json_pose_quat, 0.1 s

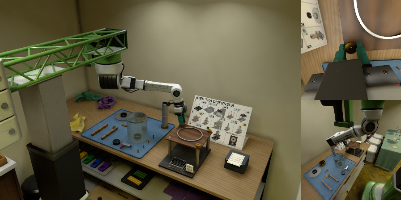R 761 -241 174, 1 -22 -98, -100 -8 1, 29. Base. Camera -685 -869 1073, 77 47 -42, 51 -86 -2
{"arm": {"position": [0.761, -0.241, 0.174], "rotation": [0.078, 0.731, -0.673, 0.078], "gripper": 0.029}, "base": [0.000, 0.000, 0.000]}

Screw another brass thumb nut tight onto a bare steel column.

{"arm": {"position": [0.761, -0.242, 0.172], "gripper": 0.037}}
